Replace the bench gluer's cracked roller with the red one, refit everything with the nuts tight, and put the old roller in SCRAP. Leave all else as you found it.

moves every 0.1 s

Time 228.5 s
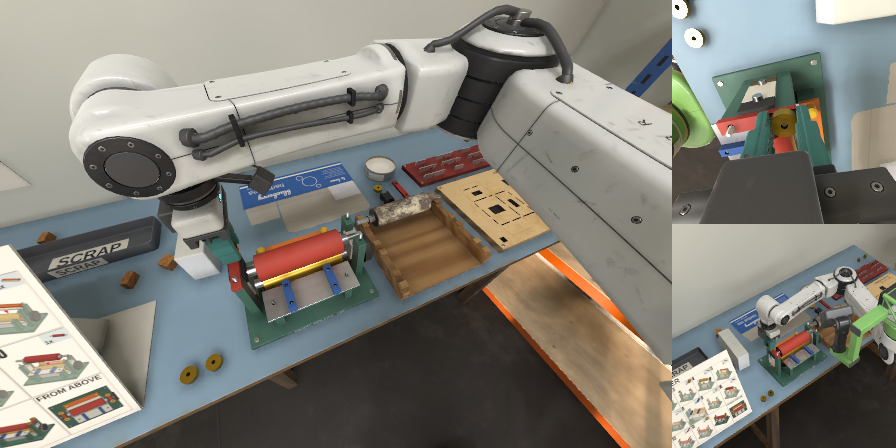C550 R452580303500600500473500596025e537519317 E475550

R499500499500538500500e498494499
R499500499500537500500
R499500500500537500500
R499500500500537500500
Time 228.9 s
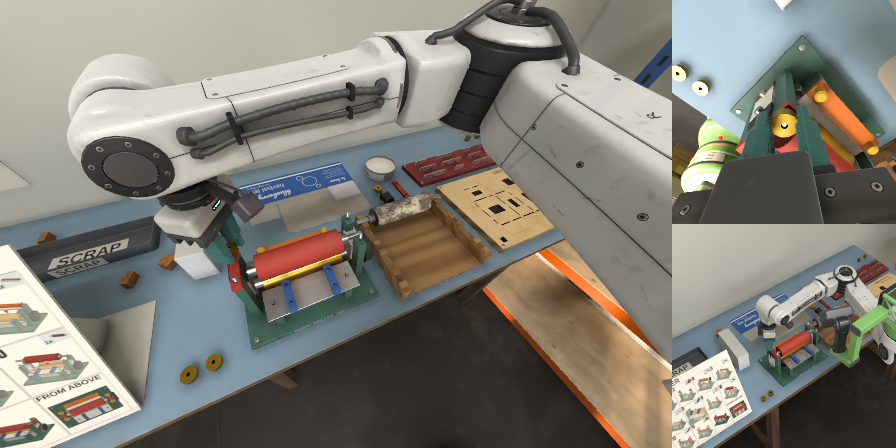C550 R452579303500600500528500596025e536518317 E475550

R499500500500537500500e501497500
R499500500500537500500
R499500500500537500500
R499500500500537500500e499494499
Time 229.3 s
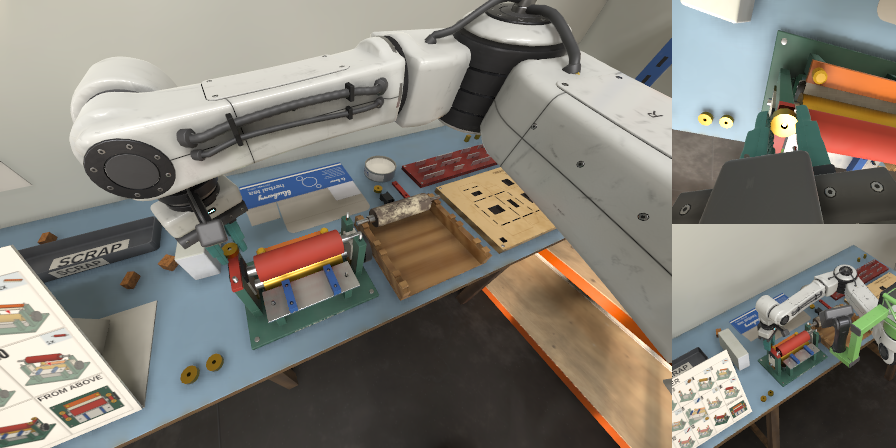C550 R452580303500600500573500568025e536517317 E475550

R499500500501538500500
R499500500501536500500
R500500500500528500500
R500500500500519501500
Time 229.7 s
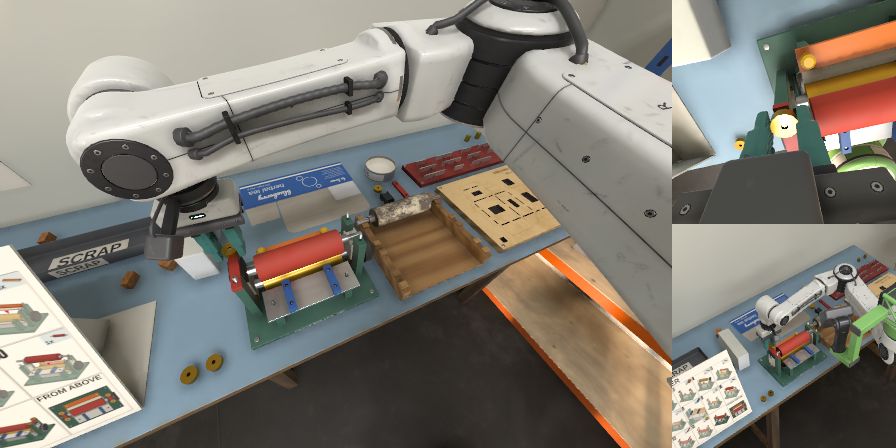C550 R451580303500600500596500526026e536515317 E475550

R500499500500515501500
R500499500500513500500
R500499500500512500500
R500500500500514500500e498494499
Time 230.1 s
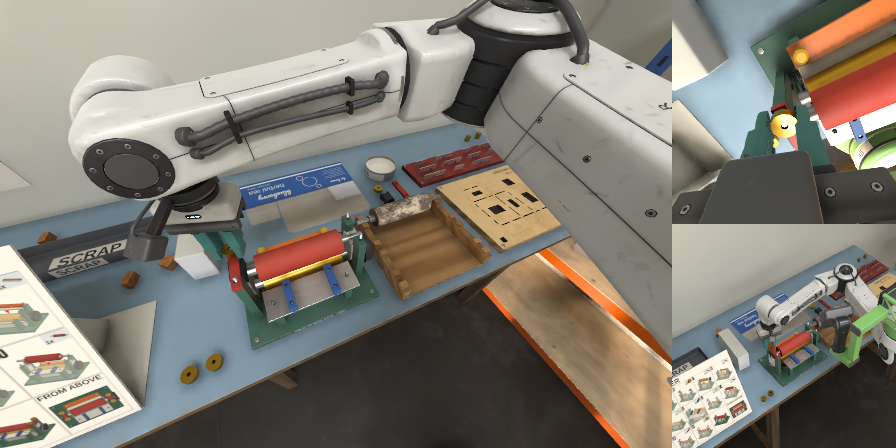C550 R451580303500600500600500507025e536515317 E475550

R500500500500522500500
R500499500500531500500
R500499500500537500500
R500500500500493500500e500500500
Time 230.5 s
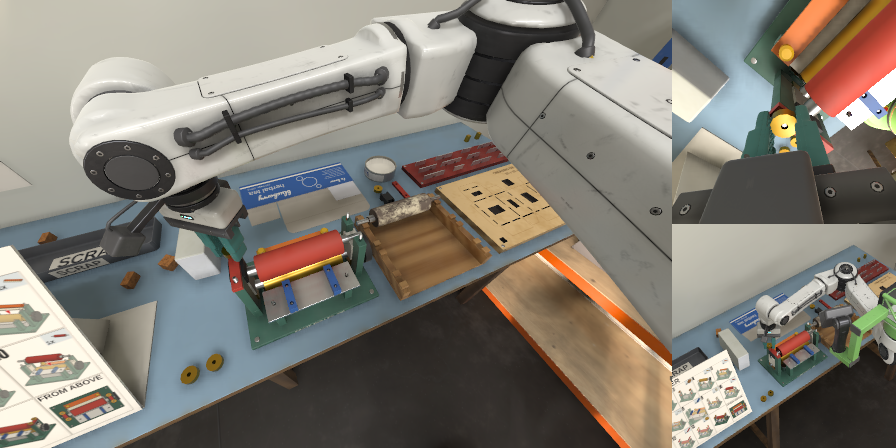C550 R451580303500600500595500468025e536514316 E475550

hold
hold
hold
hold
